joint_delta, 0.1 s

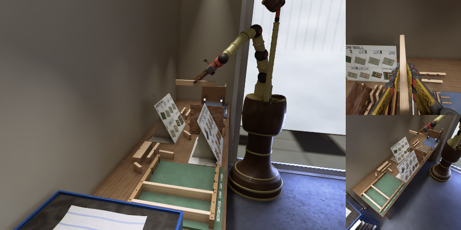R joints -62 25 -4 107 -68 33 -85, 489 573 1169, 70 24 -67, 34 -94 1, 18. Torso joints 245. Base. Camera -285 2453 1506, 44 -85 -30, -88 -47 2

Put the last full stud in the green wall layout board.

R475518501481517545533490 B500500500
